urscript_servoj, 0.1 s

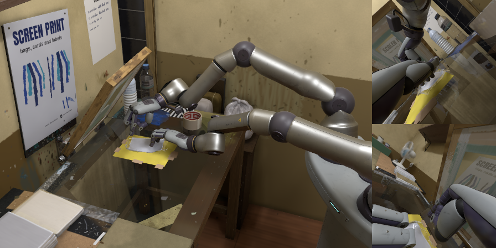R joints 23 55 79 -70 -34 28, 754 -377 77, 50 19 -84, 79 30 54, 0, tips 24 49 88, 22 52 137, 6 36 99, -11 31 89. L joints -43 93 42 39 -21 -59, 638 -345 -6, 53 -25 -81, -58 59 -57, 0, tips 71 -105 87, 27 -98 126, 6 -103 133, -16 -96 127. Camera 734 866 895, -13 -83 -54, -99 16 0
servoj([0.4055, 0.9577, 1.3848, -1.2173, -0.5926, 0.4840]) # right
rq_move(255) # right
set_thumb([0.024, 0.049, 0.088]) # right
set_index([0.022, 0.052, 0.137]) # right
set_middle([0.006, 0.036, 0.099]) # right
set_ring([-0.011, 0.031, 0.089]) # right
servoj([-0.7552, 1.6287, 0.7404, 0.6789, -0.3633, -1.0212]) # left
rq_move(255) # left
set_thumb([0.071, -0.105, 0.087]) # left
set_index([0.027, -0.098, 0.126]) # left
set_middle([0.006, -0.103, 0.133]) # left
set_ring([-0.016, -0.096, 0.127]) # left

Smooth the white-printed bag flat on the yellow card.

set_thumb([0.023, 0.049, 0.088]) # right
set_index([0.023, 0.052, 0.138]) # right
set_middle([0.005, 0.036, 0.098]) # right
set_ring([-0.011, 0.031, 0.088]) # right
servoj([-0.7406, 1.6299, 0.7437, 0.6198, -0.3173, -0.9770]) # left
rq_move(254) # left
set_middle([0.005, -0.103, 0.133]) # left
